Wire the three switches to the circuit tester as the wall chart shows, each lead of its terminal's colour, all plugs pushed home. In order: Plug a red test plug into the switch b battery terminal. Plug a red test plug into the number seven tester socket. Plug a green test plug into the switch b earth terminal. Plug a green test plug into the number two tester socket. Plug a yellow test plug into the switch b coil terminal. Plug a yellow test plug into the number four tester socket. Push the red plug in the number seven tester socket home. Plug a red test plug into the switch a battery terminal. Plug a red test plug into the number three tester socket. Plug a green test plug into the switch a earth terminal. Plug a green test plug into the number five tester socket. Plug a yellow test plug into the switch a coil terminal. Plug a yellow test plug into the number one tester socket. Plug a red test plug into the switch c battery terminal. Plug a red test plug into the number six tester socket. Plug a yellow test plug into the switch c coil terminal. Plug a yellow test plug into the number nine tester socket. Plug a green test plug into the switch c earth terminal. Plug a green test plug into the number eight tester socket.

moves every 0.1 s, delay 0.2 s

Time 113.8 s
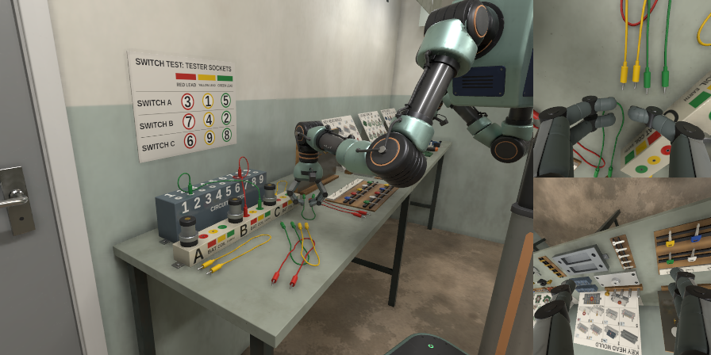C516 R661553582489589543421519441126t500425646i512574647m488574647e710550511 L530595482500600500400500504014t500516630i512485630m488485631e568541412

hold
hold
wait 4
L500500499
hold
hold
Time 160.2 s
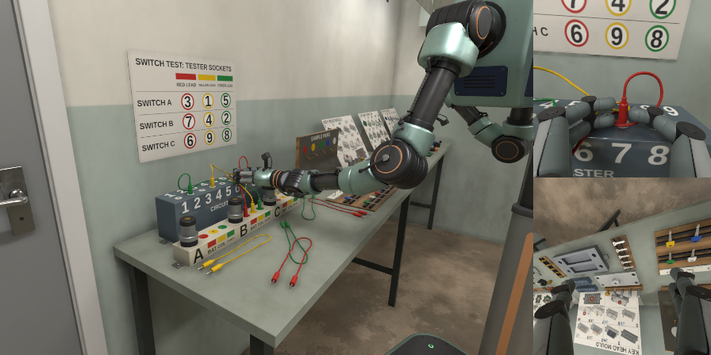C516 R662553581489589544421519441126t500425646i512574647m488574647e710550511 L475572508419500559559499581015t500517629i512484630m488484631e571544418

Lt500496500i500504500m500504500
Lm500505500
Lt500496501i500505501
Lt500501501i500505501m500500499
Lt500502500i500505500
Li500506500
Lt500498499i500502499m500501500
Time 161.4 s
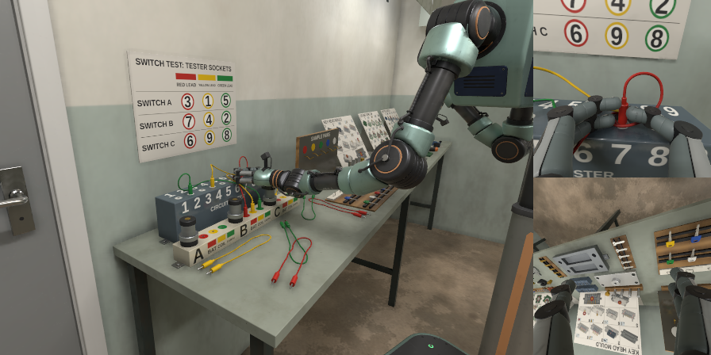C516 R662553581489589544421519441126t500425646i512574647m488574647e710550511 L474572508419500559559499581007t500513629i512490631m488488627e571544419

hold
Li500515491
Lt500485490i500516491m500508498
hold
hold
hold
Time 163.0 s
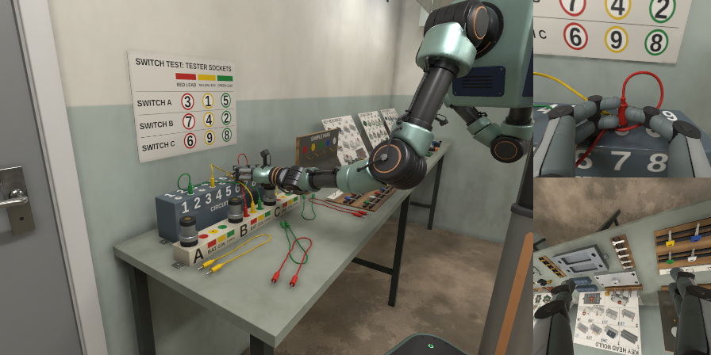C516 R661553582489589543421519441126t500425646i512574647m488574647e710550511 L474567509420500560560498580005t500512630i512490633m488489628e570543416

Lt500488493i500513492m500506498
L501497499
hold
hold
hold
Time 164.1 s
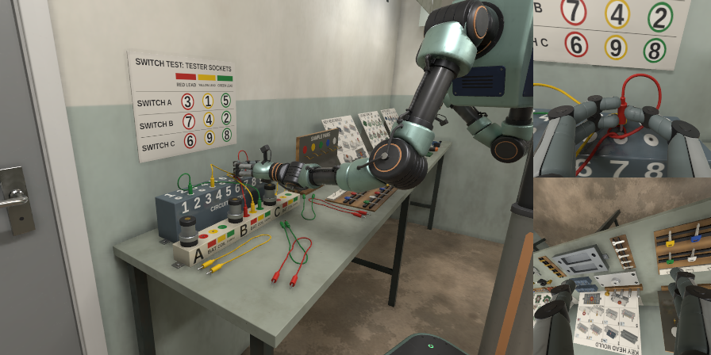C516 R661553582489589543421519441126t500425646i512574647m488574647e710550511 L475566508420500560560498580005t500512630i512490633m488489629e571543414

L518499490
L520499489
L521499489
L522500490
L519500491
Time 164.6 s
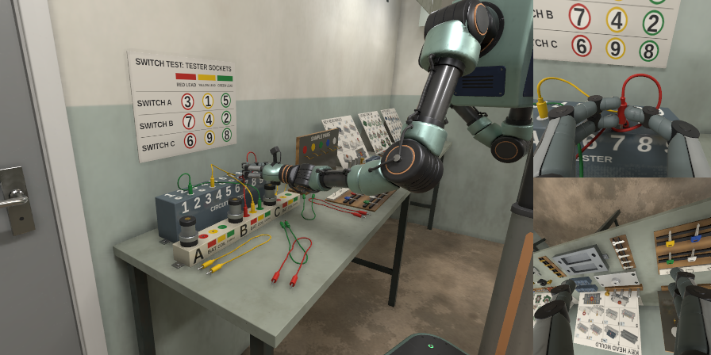C516 R661553582489589543421519441126t500425646i512574647m488574647e710550511 L484566503420500560560498580005t500512630i512490633m488489629e576542407

L515501493
L509501495
L504500497
hold
hold
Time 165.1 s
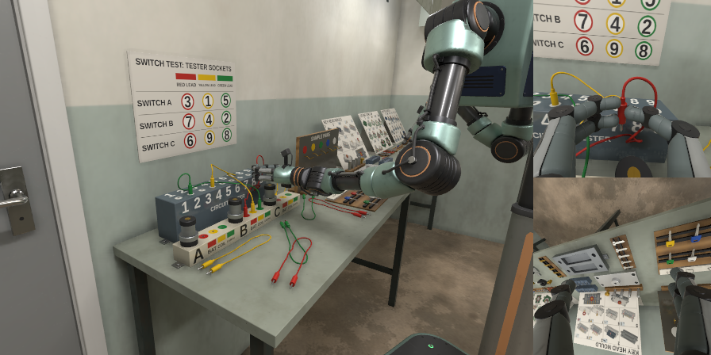C516 R661553582489589543421519441126t500425646i512574647m488574647e710550511 L490567499420500560560498580005t500512630i512490633m488489629e580542402

hold
L498499501
L494498503
L489497506
L485498507
L482499509
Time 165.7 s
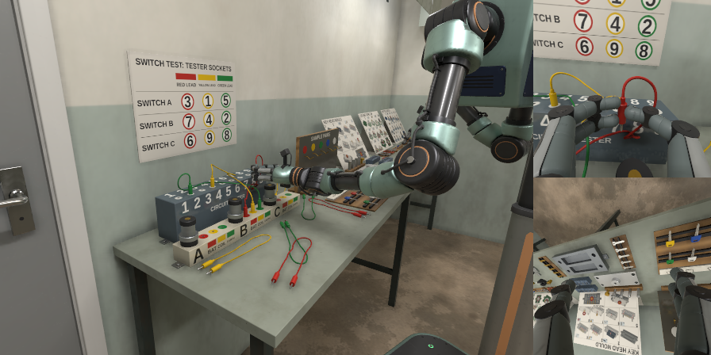C516 R661553582489589543421519441126t500425646i512574647m488574647e710550511 L488567501420499560560498580005t500512630i512490633m488489629e578542404

L480499509
L480498510
L483498509
L487497507
L491497505
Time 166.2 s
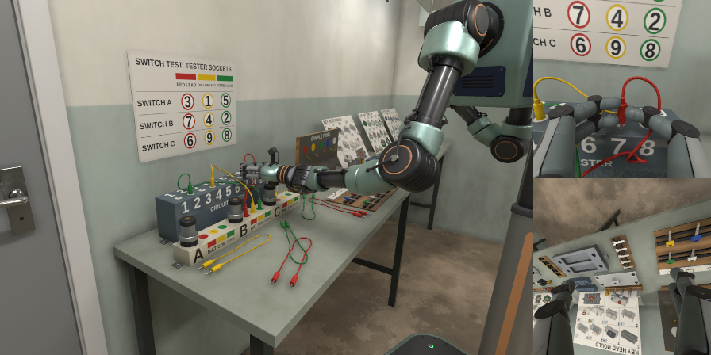C516 R661553582489589543421519441126t500425646i512574647m488574647e710550511 L477567506420499560560498580005t500512630i512490633m488489629e572543412

L494498503
L497499502
hold
hold
hold
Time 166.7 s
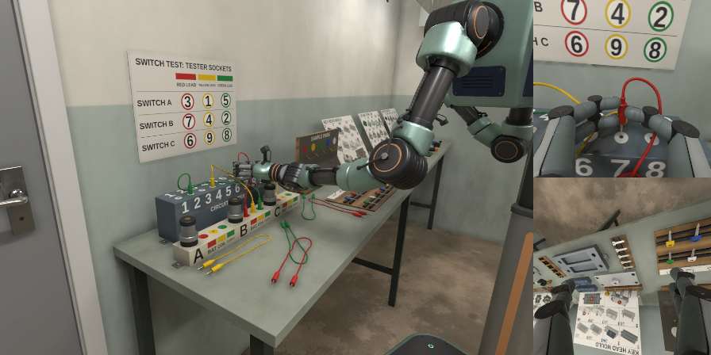C516 R661553582489589543421519441126t500425646i512574647m488574647e710550511 L474566508420500560560498580005t500512630i512490633m488489629e570543415

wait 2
L502502500499500500500
L504504499498500500500
L503504499498500500500
L502503499
L501503499
L501502499
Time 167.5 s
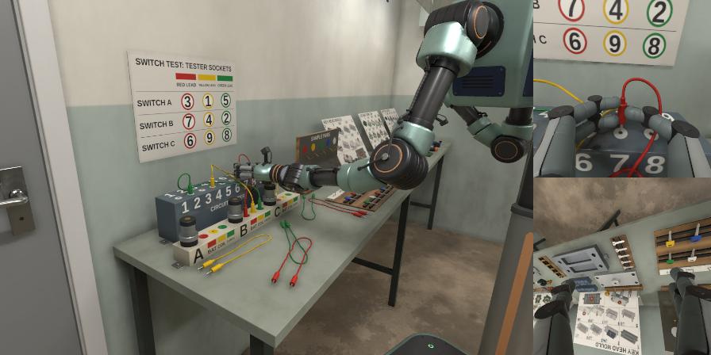C516 R661553582489589543421519441126t500425646i512574647m488574647e710550511 L475568508420501560560500580005t500512630i512490633m488489629e571543416

L500501500
L500500501
L500500501
L499500501t500486491i500515491m500508496
L499501501t500485489i500517489m500509495
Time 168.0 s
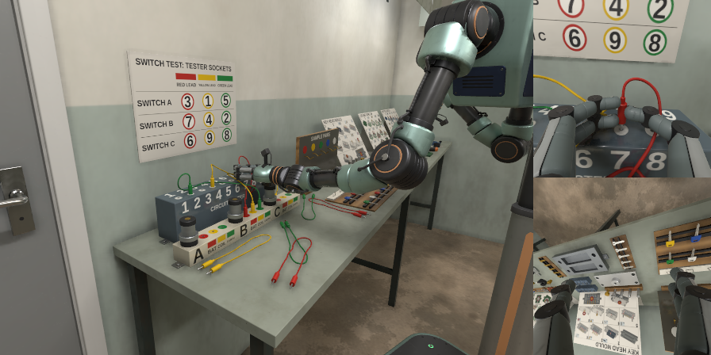C516 R661553582489589543421519441126t500425646i512574647m488574647e710550511 L475569508420501560560500580005t500512630i512490633m488489629e571543416

L500501500t500484488i500518488m500511494
L501502500m500511495
L501502500
L501502500
hold
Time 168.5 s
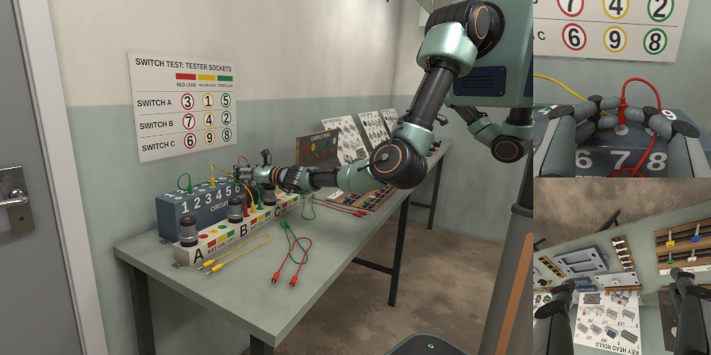C516 R661553582489589543421519441126t500425646i512574647m488574647e710550511 L474570509420501560560500580005t500512630i512490633m488489629e571543417

hold
L501506500
L501511500
L501513500
L501515500
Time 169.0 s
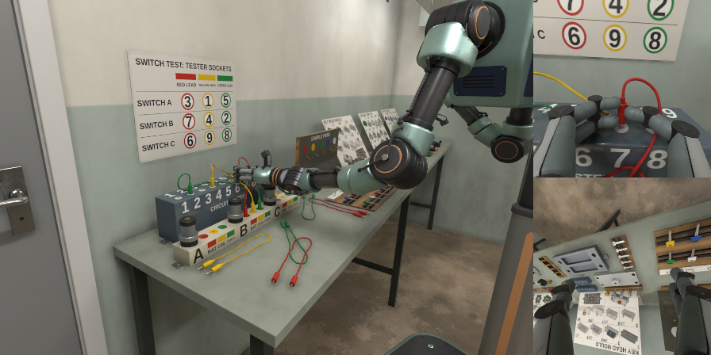C516 R662553581489589544421519441126t500425646i512574647m488574647e710550511 L475571508420500560560500580005t500511630i512490633m488489629e571544418

L499516500
L499518500
L501517500
L502517499
L501517500
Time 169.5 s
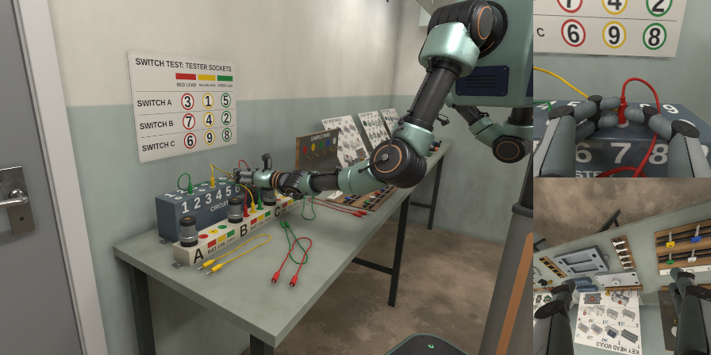C516 R662553581489589544421519441126t500425646i512574647m488574647e710550511 L475573509420499560560502580005t500511630i512490633m488489629e571544420

L500516500
L500511500
L500506499
L500503500
L500501500
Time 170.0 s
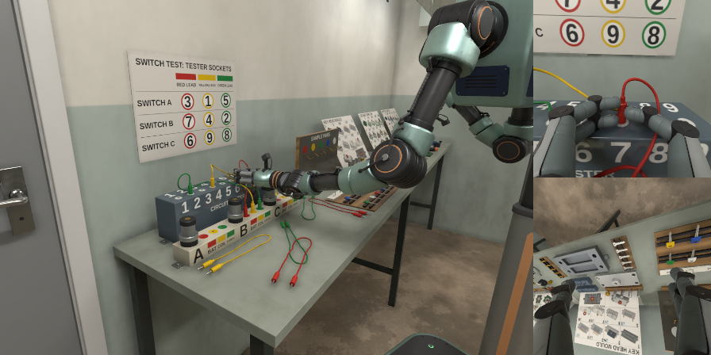C516 R662553581489589543421519441126t500425646i512574647m488574647e710550511 L475573509420501560560502580005t500511630i512490633m488489629e571544419

hold
hold
L501501500i500517489
Lt500488492i500512492m500507496
Lt500497496i500503495m500501499
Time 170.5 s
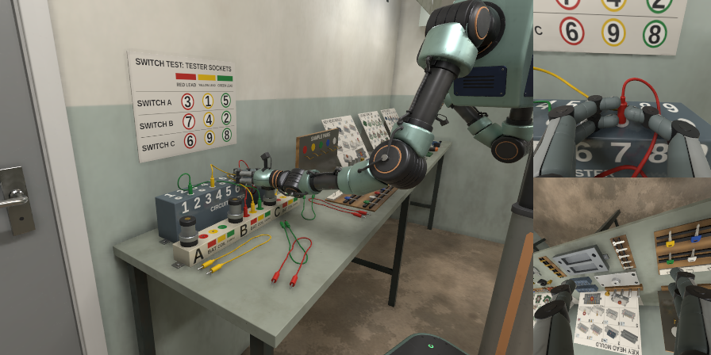C516 R662553582489589543421519441126t500425646i512574647m488574647e710550511 L475572509420502560560502580005t500511630i512490633m488489630e571544418

Lt500504500i500496498m500497501
Lt500505500i500495498m500496501
Lt500506501i500495499m500496502
Lm500496501
Li500499500m500497501
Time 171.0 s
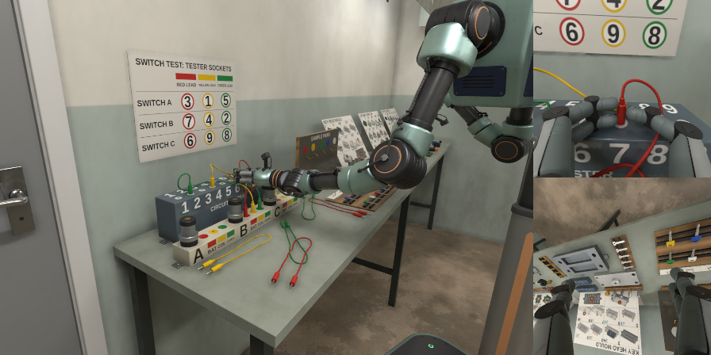C516 R662553582489589543421519441126t500425646i512574647m488574647e710550511 L475572509420501560560501580012t500516630i512486631m488486630e571544419

L501502498m500497501
L505501494
L511500490
L518498485m500498501
L525494480t500499500
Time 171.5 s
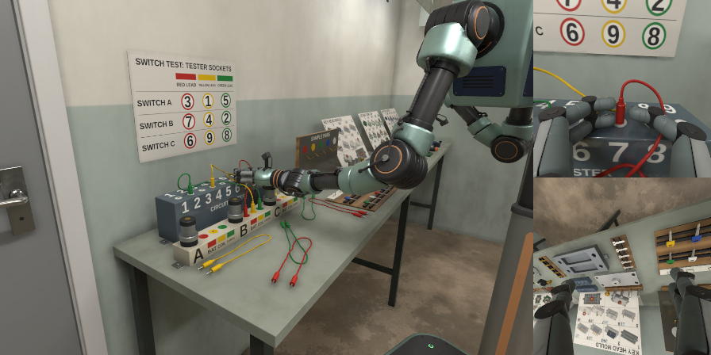C516 R661553582489589543421519441126t500425646i512574647m488574647e710550511 L477572507420501560560501580016t500518630i512485630m488484631e572544416

L533488476
L539483473
L544478472500502501500t500499500
L549475474500506502500m500501500
L552472487499514503500m500501499
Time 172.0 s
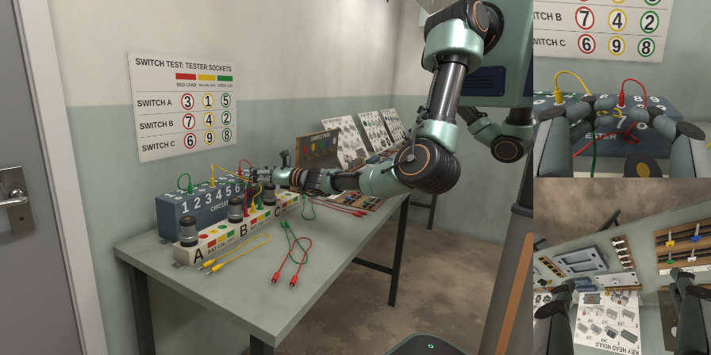C516 R661553582489589543421519441126t500425646i512574647m488574647e710550511 L496565493421502561561501579015t500517630i512485630m488483631e580539396

L553471502497523503500m500502499
L547480514495528502500
L540493520492531501500
L530507519487529498500
L523516515482526496500
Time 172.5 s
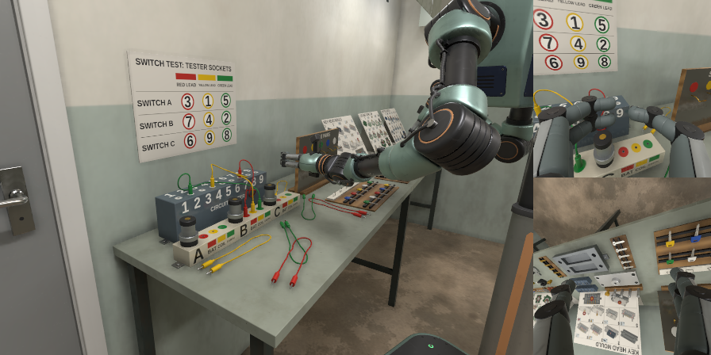C516 R661553581489589544421519441126t500425646i512574647m488574647e710550511 L520556496450505587587508549014t500516630i512485630m488485631e572520377

L516522510478522494500
L511524505475519493500
L509521500477515494500
L507517496479511496500
L506516493480509497500
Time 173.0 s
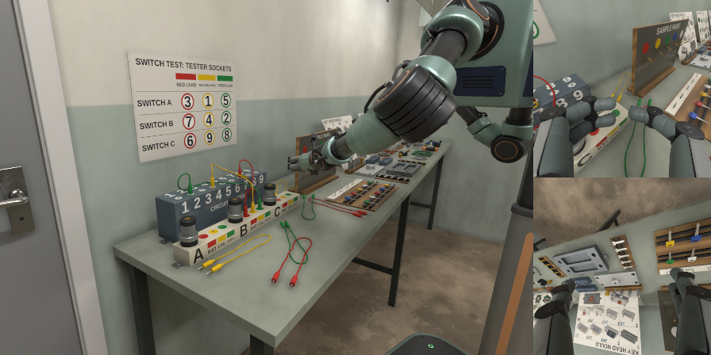C516 R661553582489589543421519441126t500425646i512574647m488574647e710550511 L530569501490547588599508507014t500516630i512485630m488485631e554507379

L506517487476508497500
L507519480472507498500
L508517473469505500500
L509513466468504502500
L509508460468503503500
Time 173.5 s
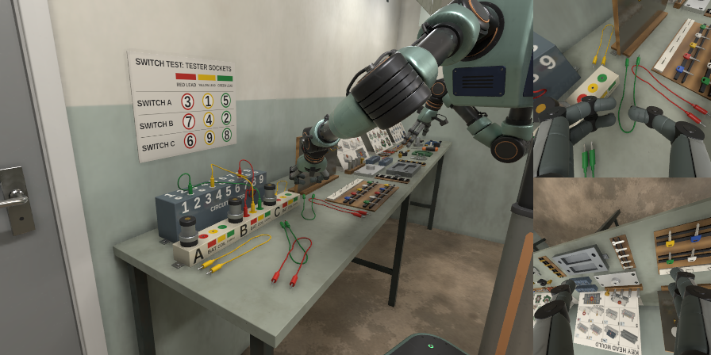C516 R661553582489589543421519441126t500425646i512574647m488574647e710550511 L533579490500583556599505492014t500516630i512485630m488485631e548504383

L510505456470502503500
L510502457473501504500
L510501459477501504500
L508500466481501503500
L506499473486501502500
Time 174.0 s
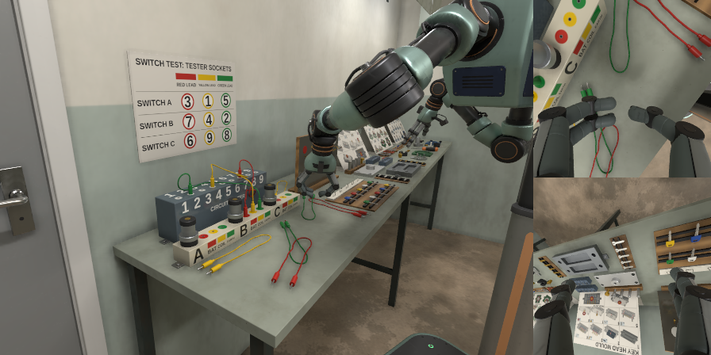C516 R661553582489589543421519441126t500425646i512574647m488574647e710550511 L537582467494599511599508486014t500516630i512485630m488485631e547504384

L504498484492501501500
hold
hold
hold
hold
